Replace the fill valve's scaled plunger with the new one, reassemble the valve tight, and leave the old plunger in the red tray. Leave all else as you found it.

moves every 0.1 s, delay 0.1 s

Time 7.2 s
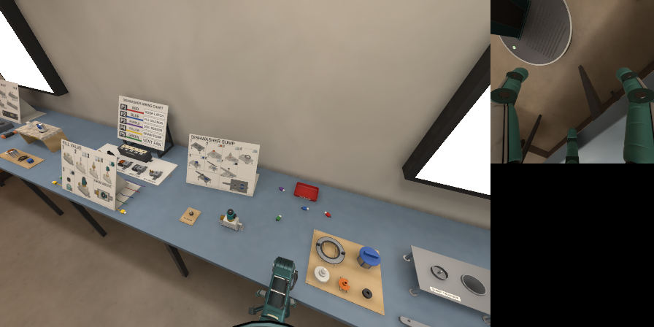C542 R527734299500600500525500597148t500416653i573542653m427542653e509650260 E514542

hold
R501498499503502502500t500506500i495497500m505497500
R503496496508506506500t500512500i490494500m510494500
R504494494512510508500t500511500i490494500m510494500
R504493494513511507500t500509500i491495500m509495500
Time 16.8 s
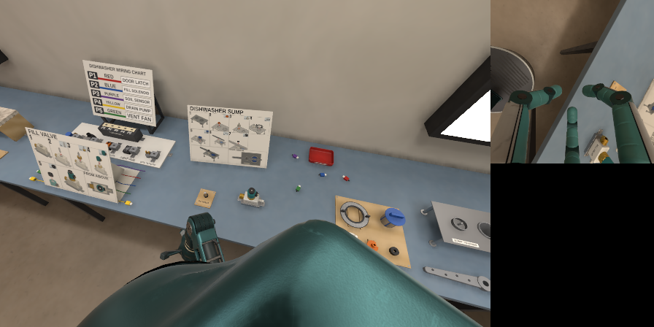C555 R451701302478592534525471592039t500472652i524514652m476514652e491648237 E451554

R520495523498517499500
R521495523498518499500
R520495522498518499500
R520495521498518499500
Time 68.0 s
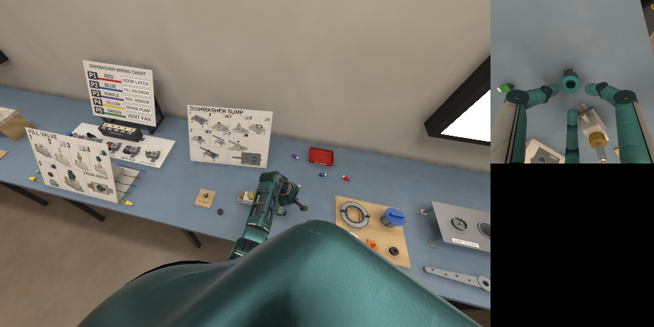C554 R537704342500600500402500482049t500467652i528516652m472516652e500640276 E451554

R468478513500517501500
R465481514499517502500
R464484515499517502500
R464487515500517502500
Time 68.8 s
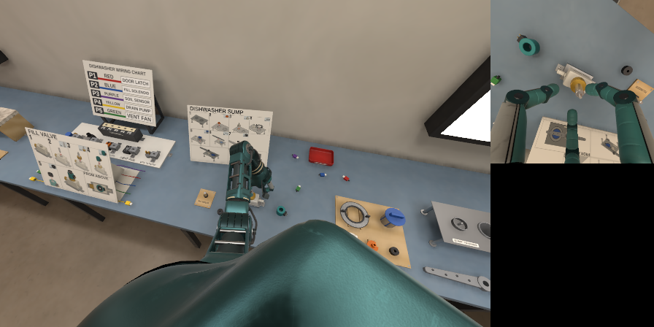C555 R509690353497600501405496530049t500467652i528516652m472516652e492632292 E451554

R495502502500500501500
hold
hold
hold
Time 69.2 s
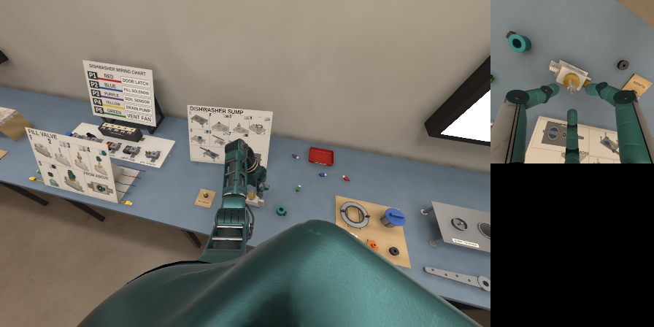C555 R506691354496600501405496531049t500467652i528516652m472516652e491630293 E451554

R500503499
R500509500e500509500
R500517500e500517501
R500521500e500521501
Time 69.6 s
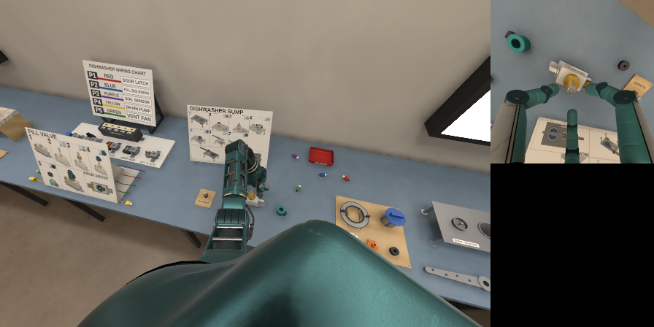C554 R506692354496600501405496531049t500467652i528516652m472516652e491630293 E451554

R500519500e500520500
R500514500e500516500
Re500508501
hold
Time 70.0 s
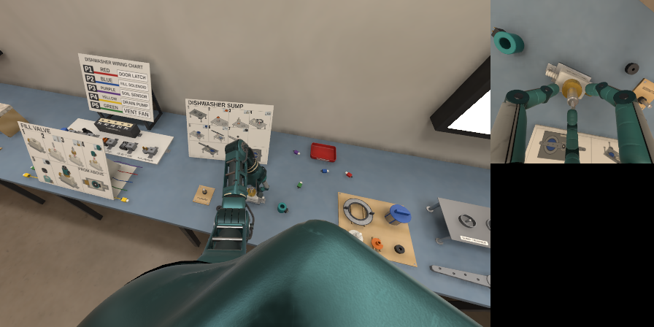C555 R506692354496600501405496531049t500467652i528516652m472516652e491630293 E451555

hold
hold
R500501500
R500504500
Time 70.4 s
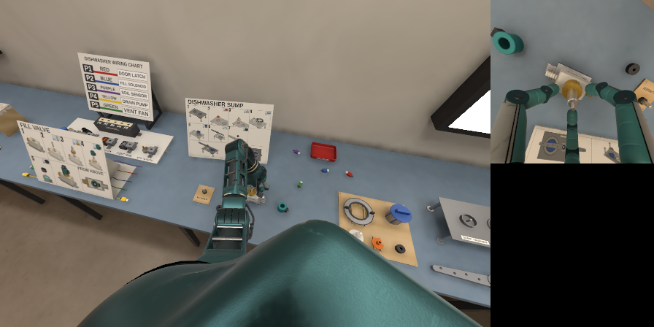C555 R506691354496600501405496531049t500467652i528516652m472516652e491630293 E451554

R500507499
R500510499
R500512499
R500509500
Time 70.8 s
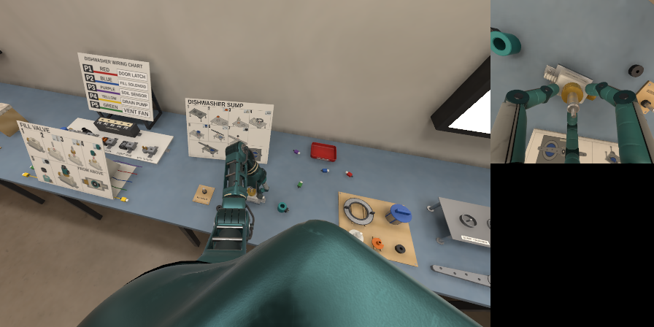C555 R506695354496600501405496531049t500467652i528516652m472516652e491630293 E451554

R500506500500503500500
R500503500500517500500
R500501500500532500500
R500500500500540500500
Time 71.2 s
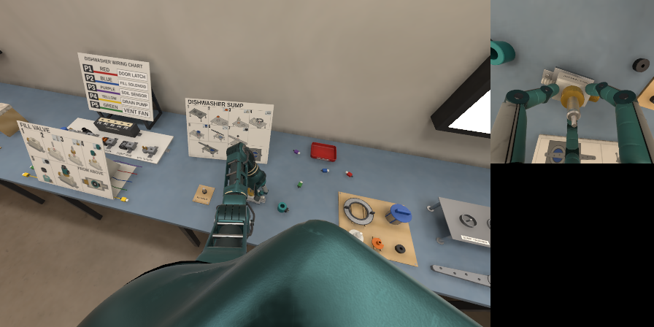C555 R506697354496600502412496547049t500467652i528516652m472516652e491629295 E451554

R500500500500541500500
R500499500500541500500
R500499500499538500500
R500499499499524500500
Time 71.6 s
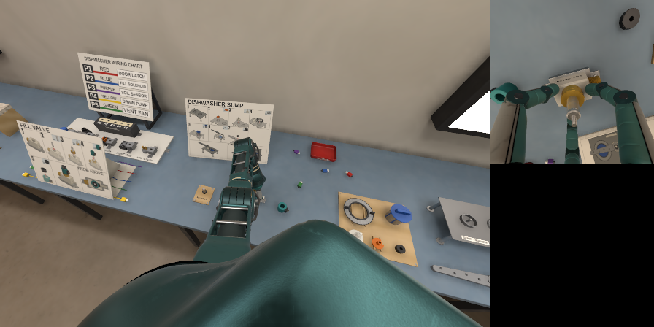C555 R506697354498600504455496589049t500467652i528516652m472516652e494621304 E451554

hold
hold
R500500500
hold
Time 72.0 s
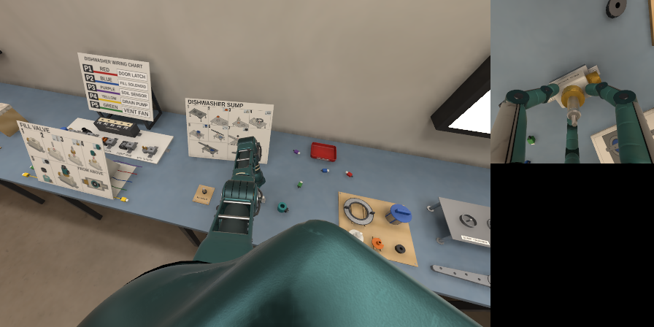C555 R506697354499600503468496595049t500467652i528516652m472516652e496617307 E451554

Rt500503500i498499500m502499500
Rt500505500i496498500m504498500
R500499500501499500500t500505500
R500499500501498500500t500505500i496498500m504498500
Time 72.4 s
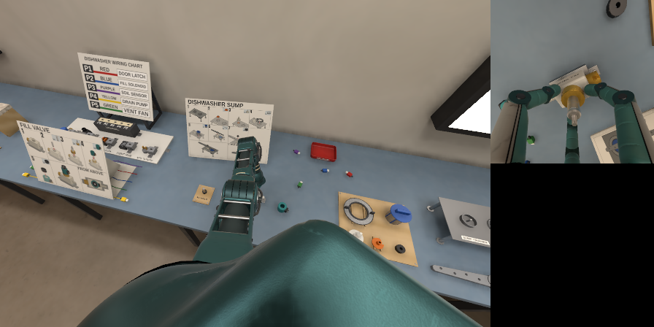C555 R506697354499600504468496595043t500471652i526515652m474515652e496617307 E451554

R500500500500498500500t500505500i496498500m504498500
R500500501500498500500t500505500i496498500m504498500
R500500501500496500500t500505500i501500500m504498500
R500500500500492500500t500500499m501499500
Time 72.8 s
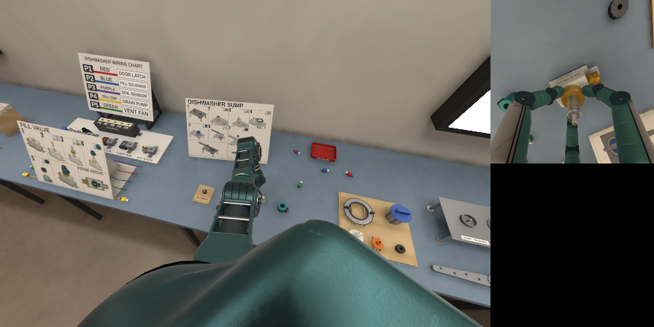C555 R506697354499600504465496593035t500475653i523514653m478513652e496618306 E451554

R500500500500487500500t500512494i484491493m514492493
R500500501500480500500t500524488i471483483m527484483
R499500501500473500500t500524488i471483483m527484483
R499500500500464500500t500526486i469482480m528484481
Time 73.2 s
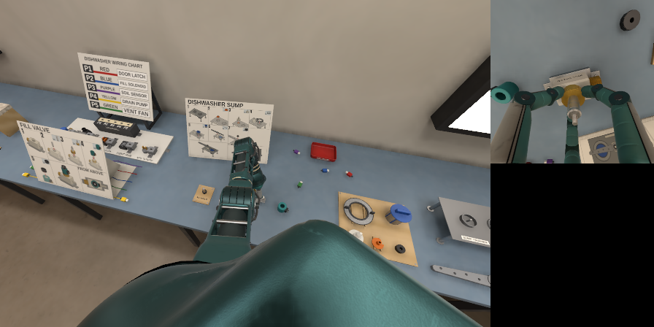C555 R507697354497600503443496582030t500477652i522513652m481511651e494620304 E451554

R499500500500457500500t500529484i466480477m531482479
R499500500500453500500t500531482i463479473m534480475
R499500500500453500500m533480475
R499500499501453500500
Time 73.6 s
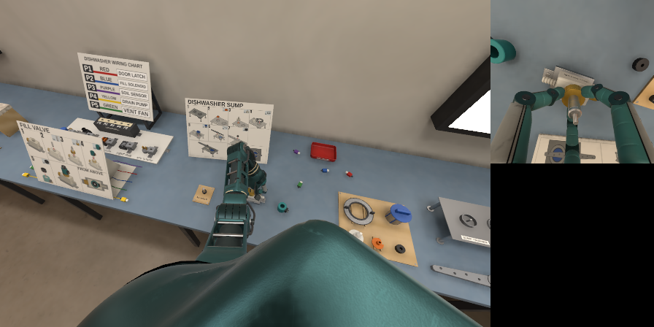C555 R506697354495600501405495532029t500478652i522512651m481511651e491628296 E451554

R499501499501453500500
R499500498501453500500
R500500498500453500500
R500501498500453500500
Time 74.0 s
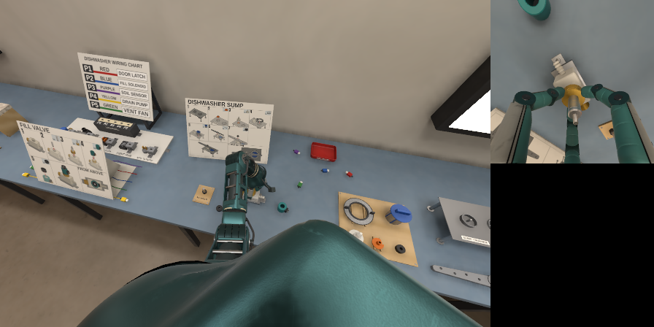C555 R506697355495600498407495464029t500478652i521512651m481511651e491636284 E451554

R500501498501453500500
R500500498501453500500
R501500498501457500500
R501501498501473501500
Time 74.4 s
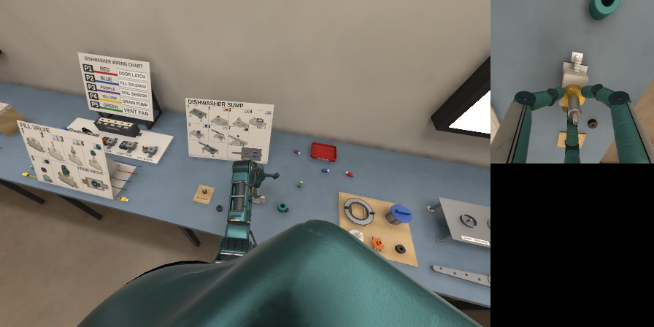C555 R506697355498600495452495412029t500478652i521512651m481511651e493640277 E451554

Ri464478473
R502500499500498500500i464478473m533480476
R502501499500500500500i464478473m533480476
Rt500524487i471482481m526484483
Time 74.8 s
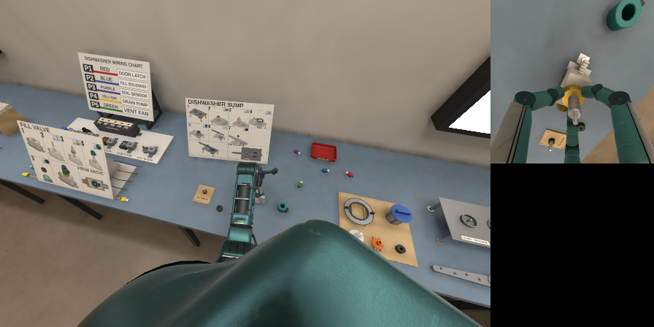C555 R506697355499600496468496405029t500478652i521512651m481511651e494641275 E451554

R502500498500502501500t500508497i489493496m510494496
R502501498500503501500t500499500i500500501m500500501
R502501499500504500500t500499500i501500500m499500500
R502501499499508500500t500499499i501501499m499500499
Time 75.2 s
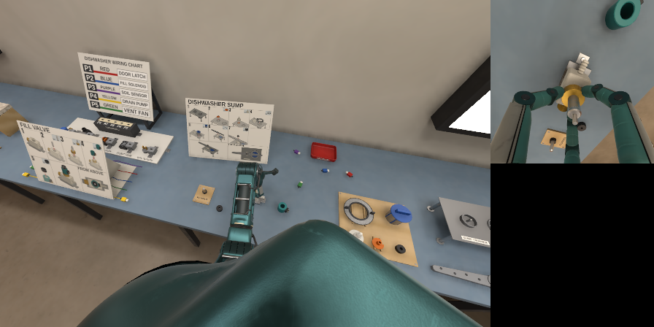C555 R506697355498600496465496406033t500476652i523513652m479512652e494641275 E451554

R501502498499525501500t500499499i502501499m499500499
R500502499500543500500t500495500i504502500m498501499
R500501500500551499500t500494500m496502500
R500499501500551500500m496502501
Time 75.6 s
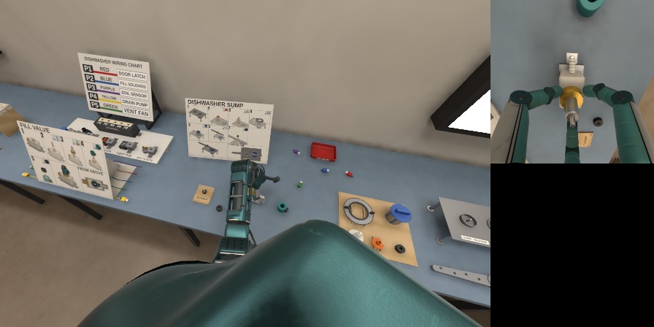C555 R506697354496600497428495431040t500472652i525514652m476514651e492640277 E451554

R500499501500552500500t500498501m496502501
R500500500500552500500m498501501
R500500500500551499500
R500499501499551500500
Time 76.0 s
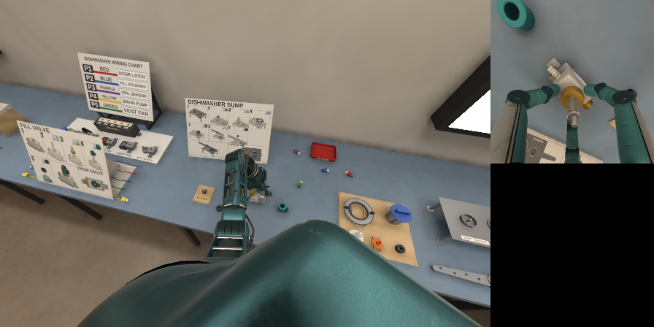C555 R506697354495600501400495502046t500468653i526515652m472516652e491635287 E451554

R499499501499552500500m501500500
R500500500499552500500
R500500500500551500500
R500499500500551500500
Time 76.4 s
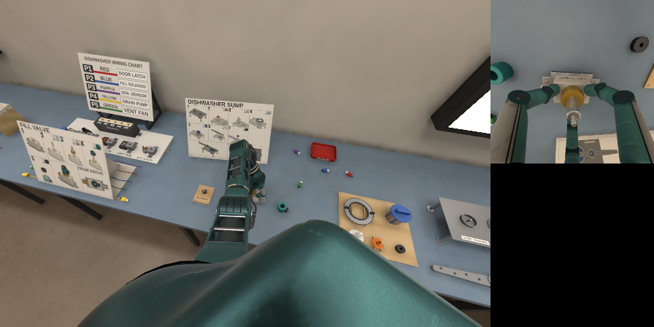C555 R506697354497600503430495572046t500469653i526515652m473516652e492625299 E451554

R500499500500552500500
R500499500500552500500
R501500500500551500500
R501500500500551501500
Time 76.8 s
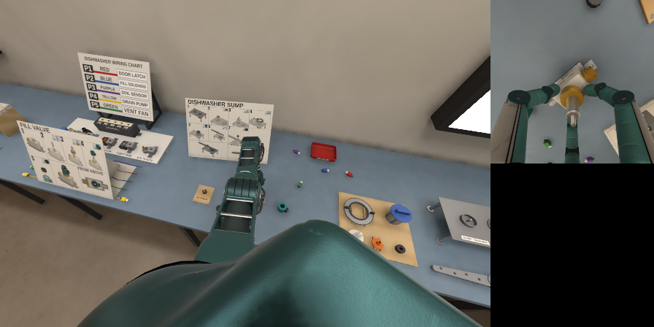C555 R506697354501600505500495600046t500469653i526515652m473516652e497616308 E451554

R500500500500552501500
R500500500500552500500
R501500500500551500500
R500500500501551500500
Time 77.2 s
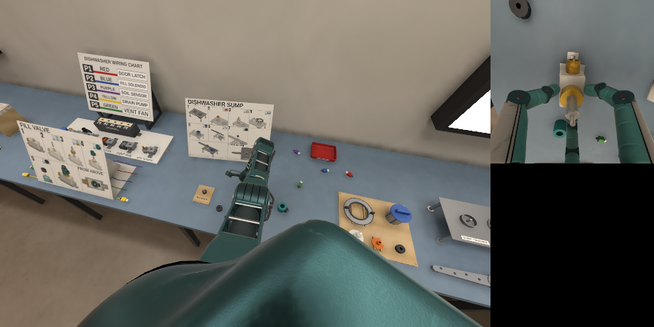C555 R506697354504600503571496571046t500469653i526515652m473516652e503618305 E451554

R500500500501552500500
R500501499500552500500
R500501499500551500500
R500500500501551500500
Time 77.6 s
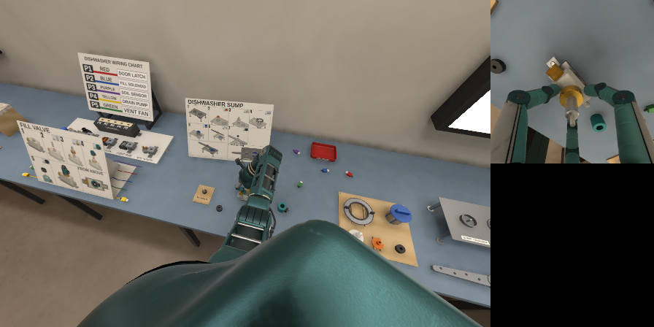C555 R506697354505600499600495501046t500469653i526515652m473516652e504629293 E451554

R500500500501552500500
R500500499500552500500
R500501499500551500500
R500501499501551500500
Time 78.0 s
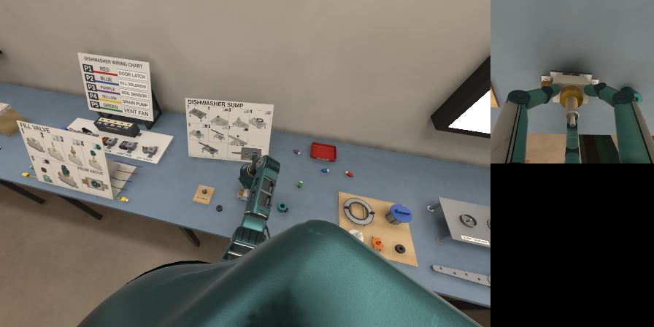C555 R506697354503600496571495430046t500469653i526515652m473516652e501637282 E451554

R500500500501551499500
R499500500500548499500
R499500500500530500500
hold
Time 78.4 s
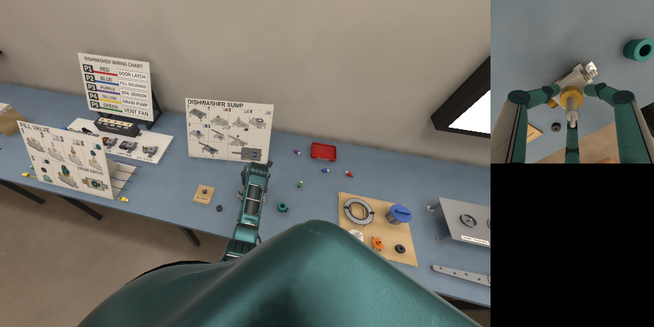C555 R506697354500600495508495400046t500469653i526515652m473516652e496641275 E451554

R500500500
R500500500500500500500
hold
Rt500504500i499499501m502499500
R499500499t500506500i497498501m504498500
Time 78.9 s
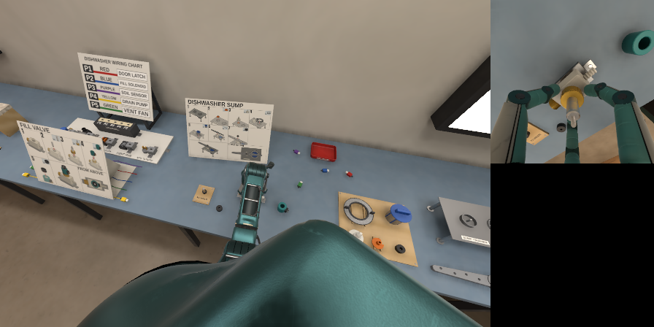C555 R506697354500600495505495400046t500469653i526515652m473516652e496641275 E451554

R499500499500499500500t500506499m504498500
R500500500500498500500t500506500i495497500m504498500
R500500500500497500500t500501500i495497500m504498500
R500500499500496500500i495497500m504498500
